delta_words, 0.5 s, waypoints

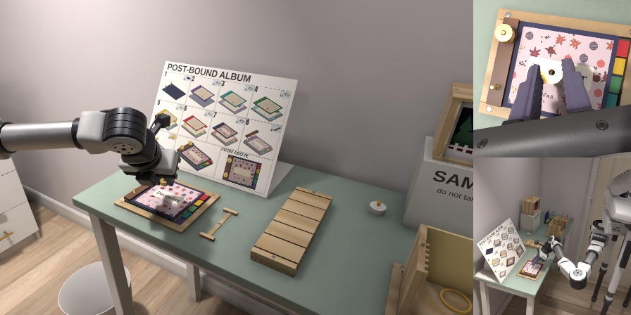R -167 400 618, 9 81 57, 99 -1 -14, 22. Base. Camera 468, 0 48 88, 100 -1 0

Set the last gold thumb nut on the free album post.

R left 79 down 8 away 12 ccw 3 close 21 B500500500
